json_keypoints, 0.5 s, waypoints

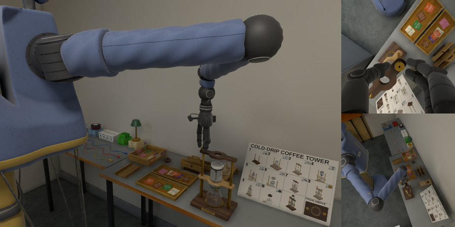R 655 -361 315, 1 0 -100, 67 74 0, 38, tips 0 -31 177, 15 30 178, -15 30 178. Base. Camera -183 -968 735, 68 69 -25, 71 -70 2
{"arm": {"points": [654.2, -361.2, 434.7, 635.7, -383.0, 314.6, 675.0, -339.9, 314.9], "thumb": [0.0, -31.0, 176.6], "index": [15.2, 29.7, 178.3], "middle": [-15.2, 30.0, 178.1]}, "base": [0.0, 0.0, 0.000]}

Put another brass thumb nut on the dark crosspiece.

{"arm": {"points": [678.5, -355.3, 462.7, 688.0, -384.6, 343.3, 715.0, -335.1, 346.7], "thumb": [0.0, -30.0, 176.6], "index": [15.2, 28.7, 178.3], "middle": [-15.2, 28.8, 178.1]}}
